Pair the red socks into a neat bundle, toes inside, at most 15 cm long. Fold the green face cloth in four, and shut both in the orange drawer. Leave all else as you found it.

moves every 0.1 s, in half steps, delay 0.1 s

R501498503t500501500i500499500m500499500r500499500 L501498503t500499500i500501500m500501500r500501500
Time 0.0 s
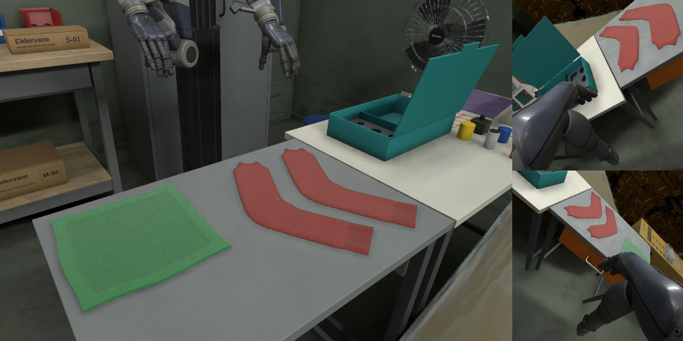C529 R433564509500600500567500426096t515488623i521606624m504606625r487607622l472604602e438568572 L516569530500600500433500574096t515512623i521394624m504394625r487393622l472396602e519561612

R515504494t500509501i500491501m500491500r500491500l500493504 L496504507500506500500t500491501i500509501m500509500r500509500l500507504
R539516481500502500500t500511501i500487501m500488500r500488500l500491505 L488512514500516500500t500489501i500513501m500512500r500512500l500509505
R562526468500504500500t500515501i500486501m500488500r500488500l501491504 L479520520500528500500t500485501i500514501m500512500r500512500l501509504
R579532458500506500500t500513500i500488500m500488500r500488500l501490504 L474528526500536500500t500487500i500512500m500512500r500512500l501510504
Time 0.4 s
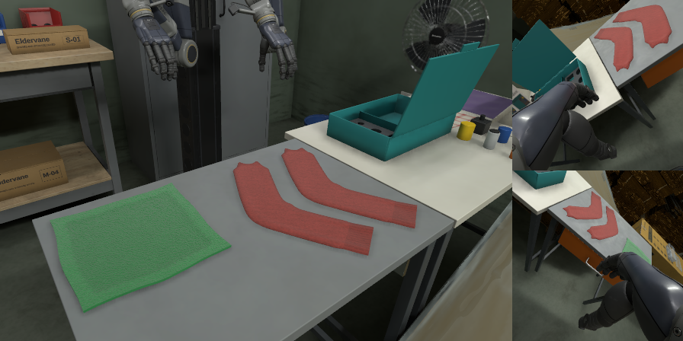C529 R441568505500600501566500425079t515500624i521592626m504595625r488595622l472596607e437568575 L513572532500600501442500581079t515500624i521408626m504405625r488405622l472404607e519563616

R589536452498506499500t500512500i500489500m500488500r500488500l500492503 L473532528500540500500t500488500i500511500m500512500r500512500l500508503
R593538449497506501500t500513500i500489500m500488500r500488500l500487502 L470532529499542502500t500487500i500511500m500512500r500512500l500513502
R594538448497506501500t500512500i500488500m500488500r500488500l500488500 L468532528497542501500t500488500i500512500m500512500r500512500l500512500
R594536448498506499500t500510500i500488500m500488500r500488500l500490499 L470532529498542499500t500490500i500512500m500512500r500512500l500510499
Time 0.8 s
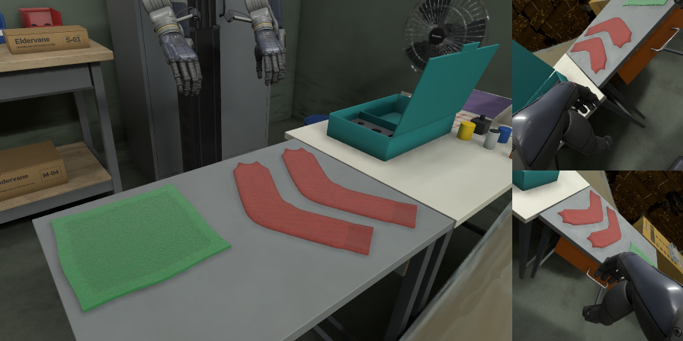C529 R461576494499600501563501422049t515515624i521578626m504580625r488580622l473581610e436568574 L507579538500600500469500595048t515485625i521422626m504420625r488420622l473419610e519566628

R591536448498506499500t500509500i500494500m500489500r500493500l500491499 L470532529500542500500t500491500i500506500m500510500r500510500l500509499
R591538448498506499500t500502500i500495500m500495500r500495500l500495500 L470532529500542500500t500498500i500505500m500505500r500505500l500505500
R592538447498506499500t500503500m500497500r500497500l500496500 L470532529500542500500t500497500m500503500r500503500l500504500
R592536447498506499500t500502499i500496499 L470532529500542500500t500497499i500504499
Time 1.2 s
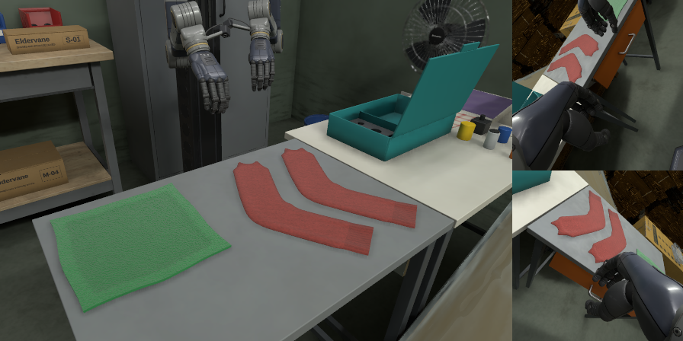C529 R481585482500600501559501420033t515522624i521570626m504570625r488571622l472573609e439568566 L500586544501600500501500600033t515478624i521430626m504429625r488429622l472427609e517568639

R591536448498506499500t501513497i500493498m500496499 L470532529499540502500t501487497i500508498m500504499
R589536449498506499500t500503500i500498500m500499500 L471530527499540502500t500497499i500502499m500501499
R575530457498506499500t500498501i500503501 L476524523500534500500t500502501i500497501m500499500
R554520469m500502500 L483518518500524500500m500498501
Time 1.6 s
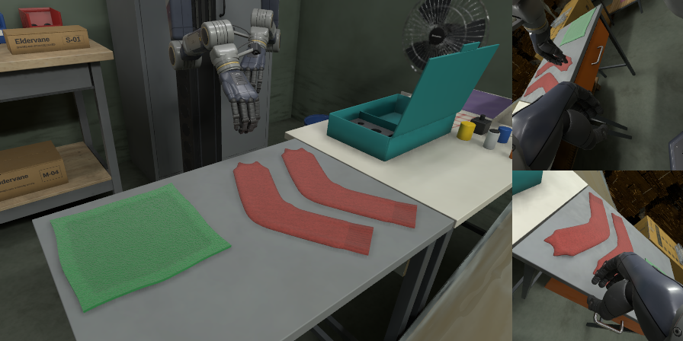C529 R498592473500600501557501418023t515529623i521566625m504568625r488570622l472572609e444566557 L495592548500600499527501596022t516471623i521435624m504432625r488430622l472428609e515568644

R530510483498504499500m500501500 L490510510500512500500
R512502495t500499500 L495504504500504500500
R502498501498500499500 L498500503
R499498502
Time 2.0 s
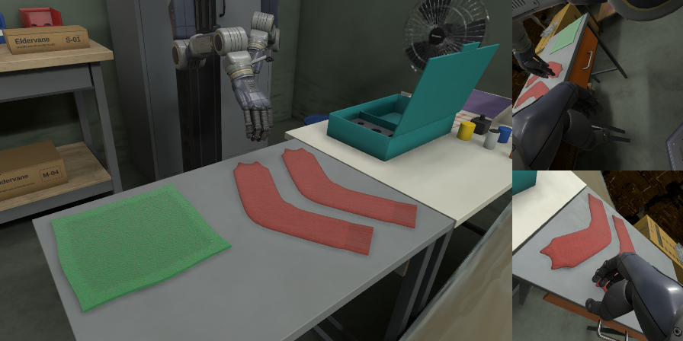C529 R504594469500600500555500416030t515524624i521569626m504569625r488570622l472572609e447564552 L493594550500600500535500594030t515476624i521431626m504430626r488430622l472428609e514568646

hold
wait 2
R498498503 L501498503
L500498504
hold
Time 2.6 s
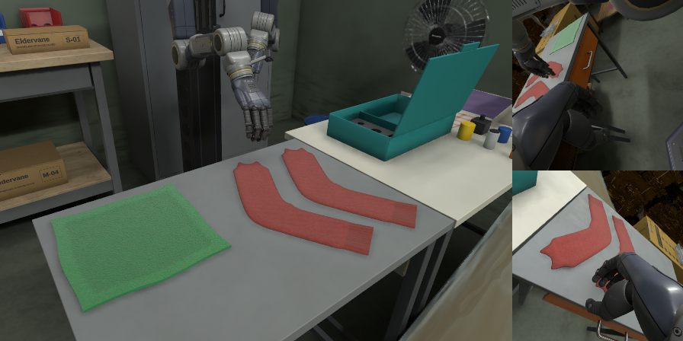C529 R504594469500600500555500417030t515524624i521569626m504569625r488570622l472572609e447564553 L493594550500600500535500594030t515476624i521431626m504430626r488430622l472428609e514568646

hold
hold
B501498501
B503493505
B505485509
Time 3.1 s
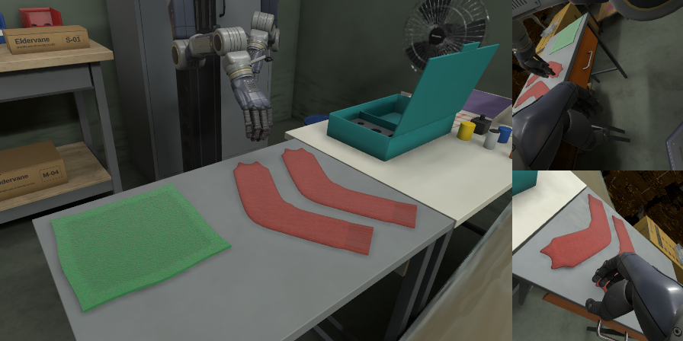C529 R504594469500600500555500417030t515524624i521569626m504569625r488570622l472572609e447564551 L493594550500600500535500594030t515476624i521431626m504430626r488430622l472428609e514568645

B508478514
B511471518
B514464523
B516458526
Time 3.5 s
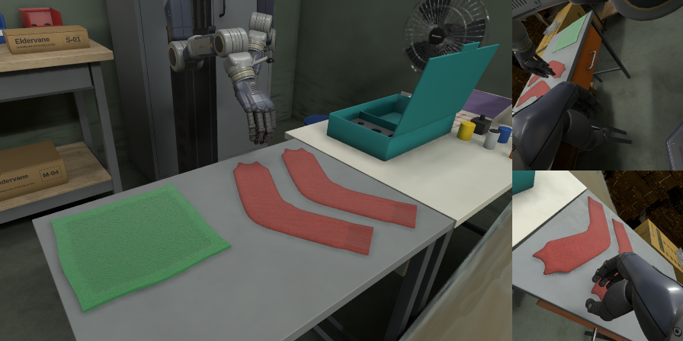C529 R506594461500600500559500419030t515524624i521569626m504569625r488570622l472572609e445564539 L491594542500600499530501595030t515476624i521431626m504430626r488430622l472428609e507568637

B518453530
B520449533
B522445536
B524441538
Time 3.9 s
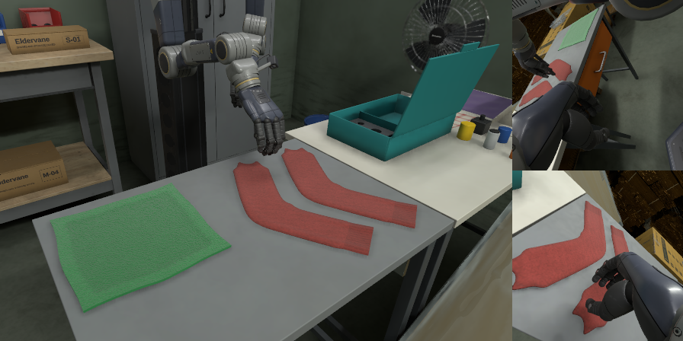C529 R510594448500600500565500424030t515524624i521569626m504569625r488570622l472572609e443564523 L489594527500600500522500597030t515476624i521431626m504430626r488430622l472428609e498568625

B525438540
B526436541
B526435542
B526434542
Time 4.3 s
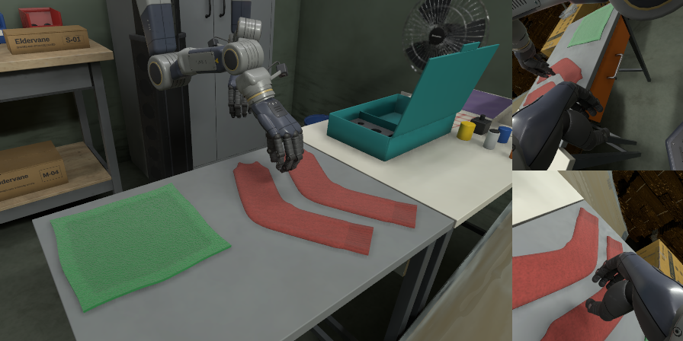C529 R520594426500600500575500434030t515524624i521569626m504569625r488570622l472572609e444564488 L488594501500600500509500600030t515476624i521431626m504430626r488430622l472428609e483568597

B526435542
B526436541
B525438539
B523441538
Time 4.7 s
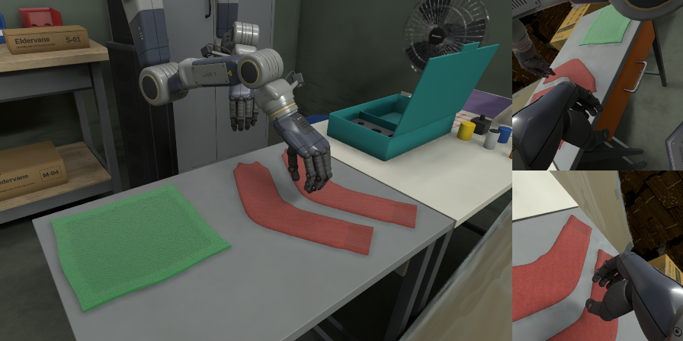C529 R531594407500600500583500444030t515524624i521569626m504569625r488570622l472572609e448564459 L491594478500600500496500600030t515476624i521431626m504430626r488430622l472428609e473568572

B522445536
B520449533
B518454529
R500498504 B515460526
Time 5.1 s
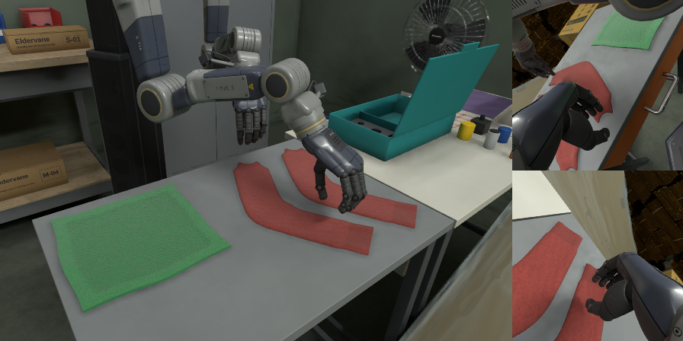C529 R543594393500600500588500453030t515524624i521569626m504569625r488570622l472572609e454564437 L495594459500600500486500599030t515476624i521431626m504430626r488430622l472428609e467568552

B513466522
B511472518
B508479513
B505486509
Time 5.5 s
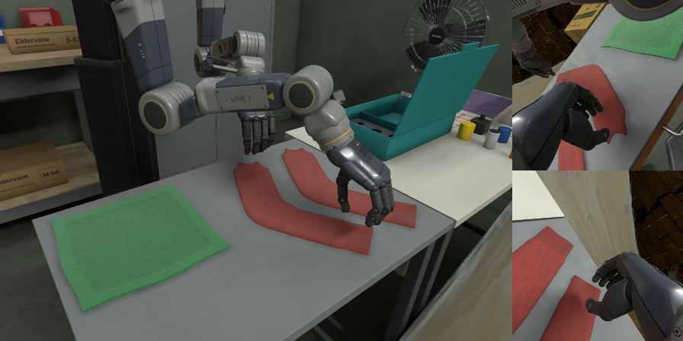C529 R551594385500600500591500459030t515524624i521569626m504569625r488570622l472572609e459564425 L499594448500600500480500598030t515476624i521431626m504430626r488430622l472428609e465568540

B502493504
hold
hold
hold
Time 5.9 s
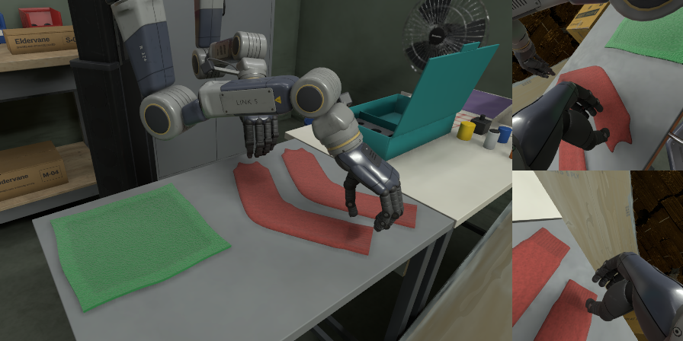C529 R552594384500600500591500460030t515524624i521569626m504569625r488570622l472572609e459564423 L499594446500600500479500598030t515476624i521431626m504430626r488430622l472428609e465568539

hold
hold
hold
hold
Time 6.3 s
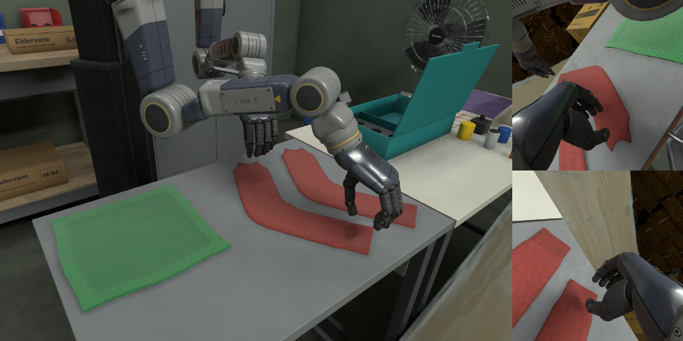C529 R552594384500600500591500460030t515524624i521569626m504569625r488570622l472572609e459564423 L499594446500600500479500598030t515476624i521431626m504430626r488430622l472428609e465568538

hold
R500520504 L498520503
R500540504 L498542503
R500544504 L499544502
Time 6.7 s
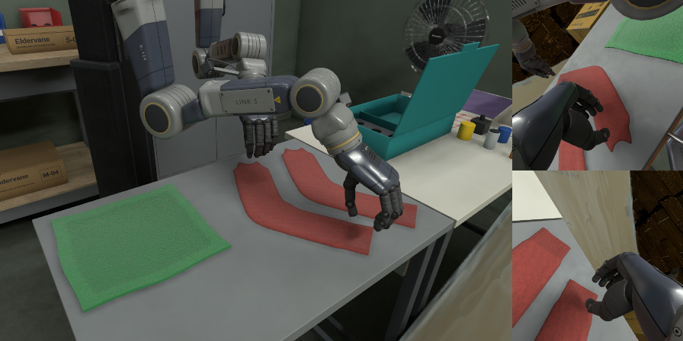C529 R552596384500600500591500460030t515524624i521569626m504569625r488570622l472572609e459565423 L499596446500600500479500598030t515476624i521431626m504430626r488430622l472428609e465568539

R500536504 L499536502
R498532503 L499532502
R499528502 L499530502
R499516502 L499518502
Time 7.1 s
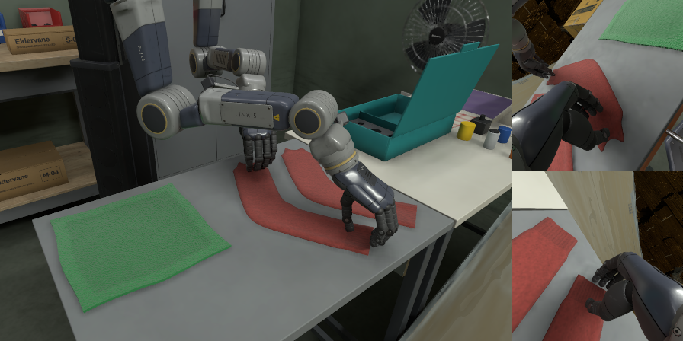C529 R552604384500600500591500460030t515524624i521569626m504569625r488570622l472572609e457565424 L499604446500600500479500598030t515476624i521431626m504430626r488430622l472428609e463568540

hold
hold
hold
hold
Li500499500
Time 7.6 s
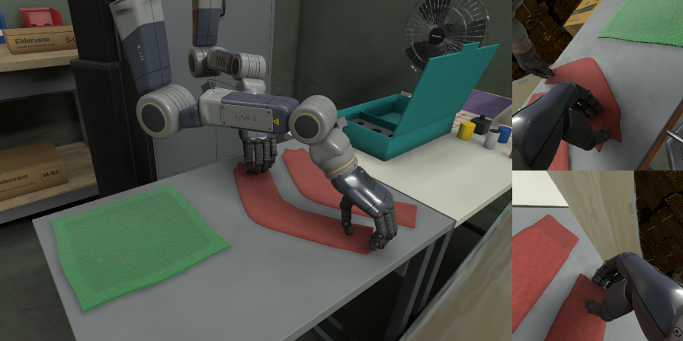C529 R553606384500600500591500460031t515524624i521569626m504569625r488570622l472572609e458565424 L499606446500600499479501598029t515475624i521431625m504431625r488430622l472428609e462567541

Rt500505500i500494500m500495500r500495500l500495500 Lt500494500i500505500m500505500r500505500l500505500
R495506502 L498504499
R494504503i500494500m500495500r500495500l500495500 Li500505500m500505500r500505500l500505500
R492504502t501505500i500494500m500495500r500495500l500495500 L498504499t500495500i500506500m500505500r500505500l500505500
Ri500494500m500495500r500495500l500495500 L499504497t500496500m500505500r500505500l500505500
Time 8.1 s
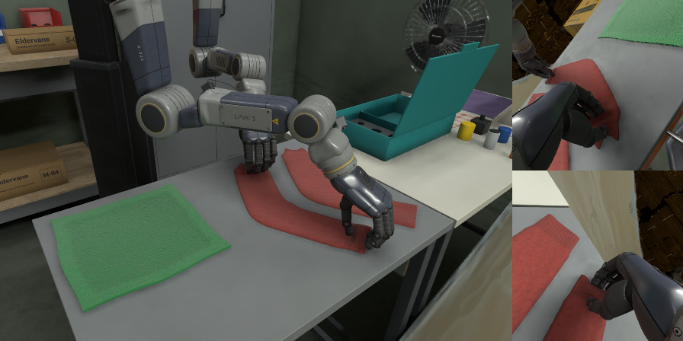C529 R552606385500600500591500460020t515528624i521562626m504563625r488564622l472566609e457565425 L500606445500600499479501598018t515470625i521437626m504437625r488436622l472434609e463568540

R494504503t500504500i500493500m500495500r500494500l500495500 Lt500495500i500506500m500505500r500505500l500505500
R494504503t500505500i500493499m500495500r500494500l500495500 L498504499t500495500i500506500m500505500r500505500l500505500
R494504503t500505500i500493499m500495500r500494500l500495500 L498504499t500495500i500506500m500505500r500505500l500505500
R494504503t500505500i500494500m500495500r500494500l501495500 L499504497t500495500i500506500m500505500r500505500l500505500
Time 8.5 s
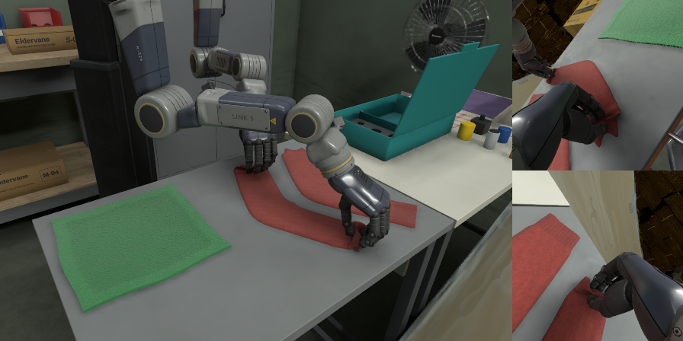C529 R551606385500600500591500460009t515532625i521554625m504557625r488557622l472559609e456565425 L500606444500600499479501598005t515464625i521444626m504443625r488443622l472441609e464568540

R494504503t500505500i500495500m500495500r500494500l501495500 L499502497t500495500i500507500m500505500r500505500l501505500
R498492503t500506500i500494499m500495500r500494500l500495500 L502492501t500495500i500507499m500505500r500505500l501505500
R505472507t500506500m500494500r500494500l500495500 L507470508t500493500i500507499m500505500r500506500l500505500
R510454510t500507500m500494500l500495500 L510454510t500492499m500505499r500506500l500505500
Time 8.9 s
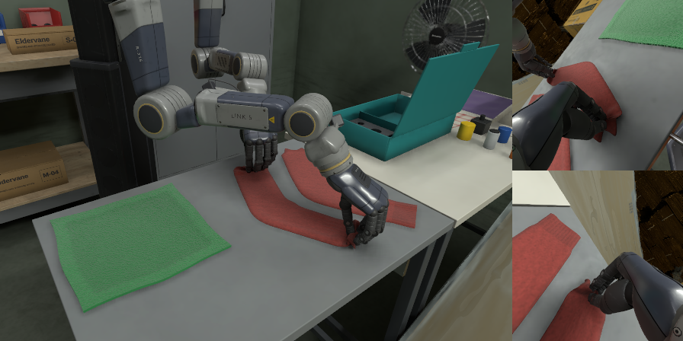C529 R551604386500600500591500460000t514535625i521550625m504551626r487549622l472553609e456566425 L501603444500600500479500598000t515461626i521449626m504449626r487449622l472447609e464568539

R512448511t501509499 L510450510t500492499m500505500l500504500
R509460508i499498499m500498499 L507462508t502482493i499509497m500504498
R502480504t502522492i498489496m501493496 L504482505t504465483i497519491m501509495
Rt505536483i497480491m501489494 Lt507454473i496526486m501513492
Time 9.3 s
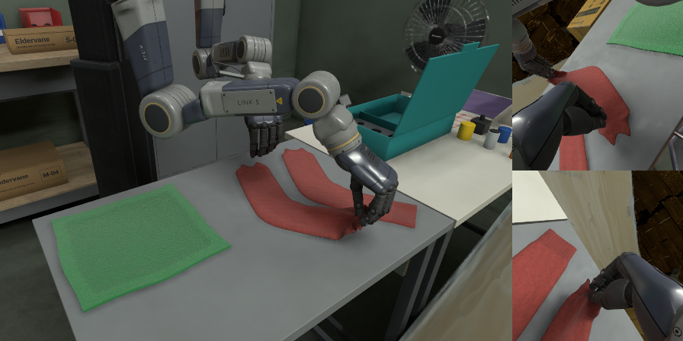C529 R553596387500600500591500460000t514538626i521551626m504550627r487547622l472549609e459565424 L503596446500600500479500598000t514455625i522450626m504451626r487453622l472451609e466568538

Rt507545472i497473486m502485491 Lt501502500i499500500m500499500r500496500l500496500
R499500502t507545473m502486492
hold
Lt501498499i499503499
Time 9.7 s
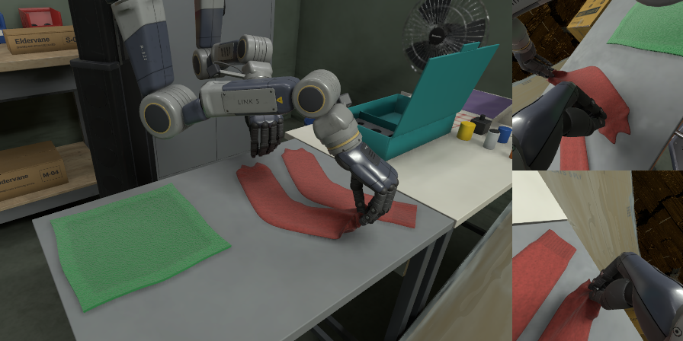C529 R553596387500600500591500460000t515540625i522551626m503548626r487547622l472549609e459565424 L503596446500600500479500598000t514457625i522448626m504450626r488450622l472448609e466568538

Lt501494497i499504498m500501499
Lt501495498i500503499
Lt501497499i500502499m500500499
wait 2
Lt501497499
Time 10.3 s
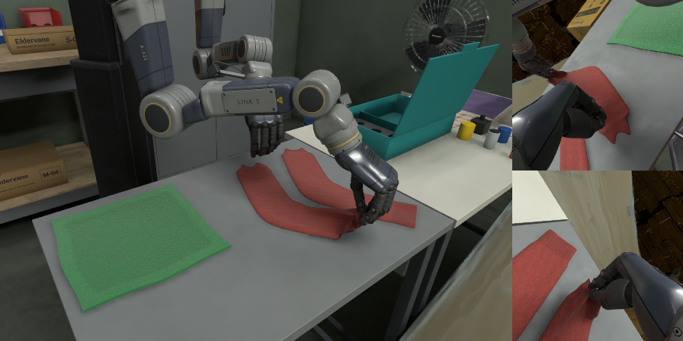C529 R553596387500600500591500460000t515540625i522551626m503548626r487547622l472549609e459565424 L503596446500600500479500598000t514457624i522448626m504450625r487449622l472447609e466568538

Lm500501500
hold
hold
Lt500498499
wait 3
L498510492500494500500i500501500m500499500r500499500l500499500
L496520482500490500500t500505500i501495501m500493501r500493500l499493501
L496524479500490500500t500516501i501484502m500488501r500486501l498487501
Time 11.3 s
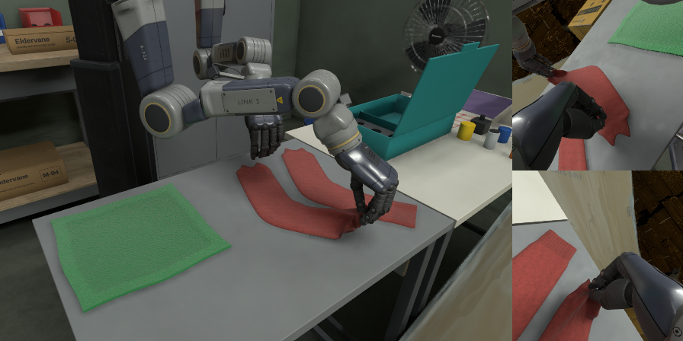C529 R553596387500600500591500460000t515540625i522551626m503548626r487547622l472549609e459565424 L502598444500600500475500597000t514457624i522447626m504448625r487448622l472445609e467568537

L498524483500490500500t500521500i500481500m500485500r500484500l500484500
L499524490i499482500m500486499r500490499l501489499
L498524496i499493499m500490500r500492499l501492499
L498522499498498499500t501503500i499499499l501495500
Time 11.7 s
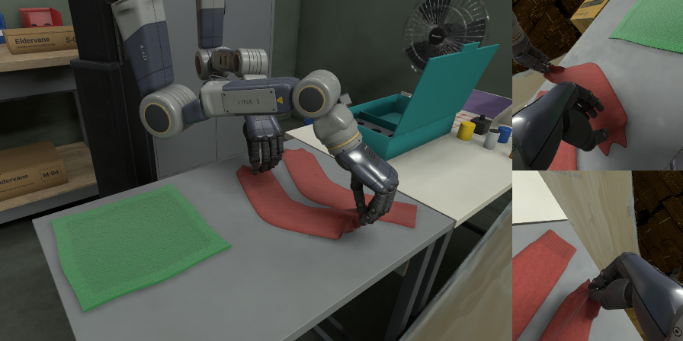C529 R553596387500600500591500460000t515540625i522551626m503548626r487547622l472549609e459565424 L502604441500600500471500596033t514477624i522427627m504431625r487432621l472429609e467568537

L497520501m500498500
L496512502500500500500
L498504503t500499501
L498504503
Li500501499
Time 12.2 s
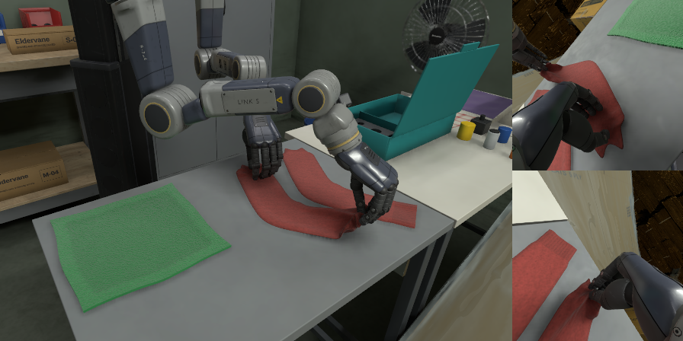C529 R553596387500600500591500460000t515540625i522551626m503548626r487547622l472549609e459565424 L502606441500600499470501595033t515477625i521429625m504429625r487429621l472426610e467568537

Lt501499500
Lt501494500i500505500m500504501r500504500l500503500
L500504500i500504500m500504500r500505500l500504500
Lt500494500i500504500m500505500r500505500l500504500
L498504499t500494500i500505500m500505500r500505500l500505500
L498504499m500505500r500505500l500505500
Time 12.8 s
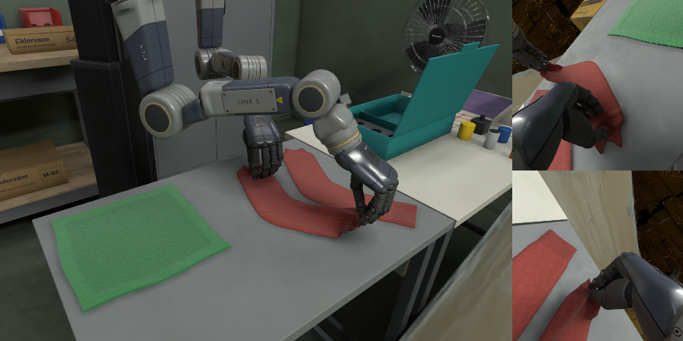C529 R553596387500600500591500460000t515540625i522551626m503548626r487547622l472549609e459565424 L502606441500600500470500595024t515472625i521433625m504434625r487434621l472430610e467568537

L499504497t500495499i500504500m500505500r500505500l500506500
L499504497t500494500i500505500m500505500r500505500l500506500
Li500505500m500505500r500505500l500506500
L498502499t500496500i500505500m500505500r500505500l500506500
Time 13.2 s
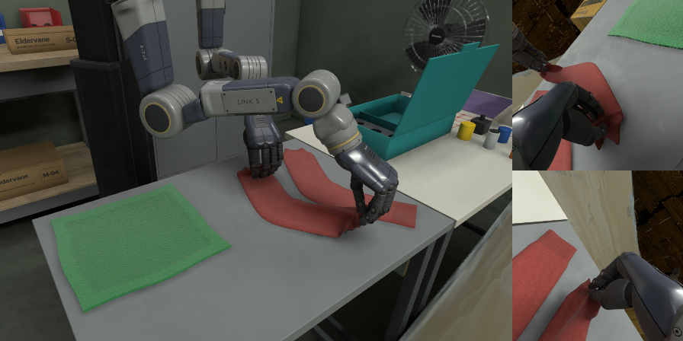C529 R553596387500600500591500460000t515540625i522551626m503548626r487547622l472549609e459565424 L503606439500600500470500595011t515466625i521439625m504440625r487440622l472438610e468568536

Lt500494500i500505500m500505500r500505500l500506500
L500504500t500494500i500505500m500505500r500505500l500506500
L500502500t500494500i500505500m500505500r500505500l501506499
L500500500t501492499i500506500m500505500r500505500l501506499
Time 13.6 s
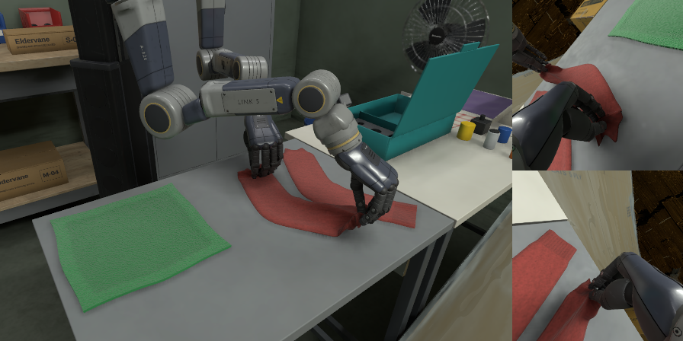C529 R553596387500600500591500460000t515540625i522551626m503548626r487547622l472549609e459565424 L503606439500600499470501595001t514461625i521444626m504446625r487447622l472445610e469568536

L504482505i500507499m500506500r500505500l500505500
L508460509t501497499i500508498m500506499r500504500l500503500
L510450510t501486496i499509497m501504498
L508456509t503469487i498516493m501508495
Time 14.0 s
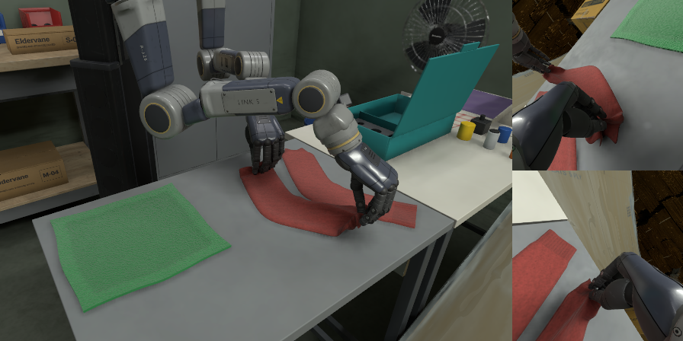C529 R553596387500600500591500460000t515540625i522551626m503548626r487547622l472549609e459565424 L504602439500600500470500595000t514462626i522447626m503449627r487452622l472451609e469568535

L503474506t506455476i497523488m501512492
L501490503t507453473i496526487m501514492
L499498502
Lm497514492
